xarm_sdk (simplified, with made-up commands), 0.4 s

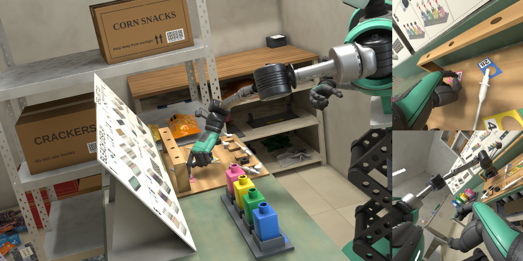R 197 -6 183, -59 80 -1, 80 59 -1, 51, tips 15 14 124, 24 80 126, 6 80 125, -10 40 66, -21 39 60. L 622 209 17, 0 1 -100, -48 -88 0, 0, tips 33 -78 95, 29 -112 121, 5 -40 64, -10 -37 58, -22 -37 55. Base. Camera 34 1569 707, 38 -86 -34, -93 -34 -17
right.set_servo_cartesian([197.1, -5.5, 183.3, -154.6, -89.1, 101.0])
right.set_gripper_position(452)
right.move_thumb(15.1, 13.8, 124.5)
right.move_index(23.7, 79.8, 125.6)
right.move_middle(6.4, 80.0, 125.4)
right.move_ring(-9.7, 39.9, 66.1)
right.move_little(-21.5, 38.9, 59.6)
left.set_servo_cartesian([622.2, 209.3, 17.3, -179.7, 0.1, -28.4])
left.set_gripper_position(0)
left.move_thumb(33.2, -77.8, 94.5)
left.move_index(28.9, -111.9, 120.8)
left.move_middle(5.3, -40.2, 64.0)
left.move_ring(-10.0, -37.4, 58.5)
left.move_little(-22.1, -37.4, 54.6)
base.move(0.0, 0.0, 0.0)

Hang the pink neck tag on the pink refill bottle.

right.set_servo_cartesian([197.2, -5.4, 183.3, -155.3, -89.1, 101.7])
right.set_gripper_position(451)
right.move_thumb(15.4, 13.4, 124.5)
right.move_index(23.7, 80.0, 125.6)
right.move_middle(5.9, 79.4, 125.4)
right.move_ring(-9.7, 40.0, 66.1)
right.move_little(-21.4, 39.2, 59.8)
left.set_servo_cartesian([597.8, 180.6, 16.8, -180.0, 0.2, -28.4])
left.move_thumb(32.5, -77.9, 94.9)
left.move_index(28.9, -108.8, 121.6)
left.move_middle(5.3, -40.2, 63.9)
left.move_ring(-10.1, -37.4, 59.1)
left.move_little(-21.6, -37.7, 54.9)
